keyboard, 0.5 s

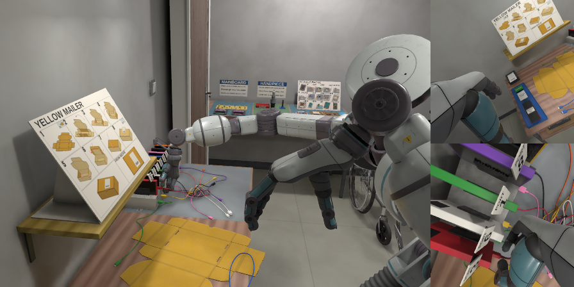R -223 730 1358, -23 46 -86, 17 89 43, 8, tips 24 38 133, 26 79 135, 9 54 91. L 150 347 539, 0 100 0, 100 0 -8, 119, tips 21 14 152, 30 -130 154, 6 -130 154. Base. Camera 825, 1 35 94, 100 -2 0

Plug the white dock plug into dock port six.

R> d9 r8 w15 i4 q7 x2 index 1 -1 1 B -1 0 -0.1
